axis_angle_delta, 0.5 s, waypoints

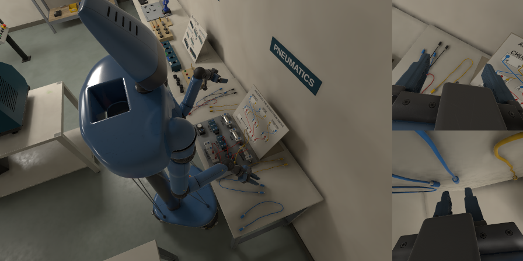R 457 -284 848, 65 -50 -57, 62 79 0, 26. L 504 371 1137, 72 26 -64, 34 -94 0, 94. Base. Camera 58 -660 2134, 12 56 -82, 94 -34 -10

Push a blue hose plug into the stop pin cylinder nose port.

right position: 2.2 -1.9 -2.5; rotation: -0.12 0.05 0.99 0.6; gripper: 2.2
left position: 0.0 0.0 0.0
base: 0.0 0.0 0.0
